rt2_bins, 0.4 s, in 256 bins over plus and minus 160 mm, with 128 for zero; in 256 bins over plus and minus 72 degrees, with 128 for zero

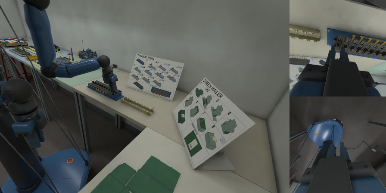R 183 -219 88, 0 0 -100, 0 -100 0, 18. L 429 282 78, 22 27 -94, -77 64 0, 18. Base. Camera 515 -646 547, 14 86 -49, 99 -10 9

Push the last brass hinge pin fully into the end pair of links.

0 128 128 128 128 128 128 206 157 97 139 130 125 127 206 128 128 128
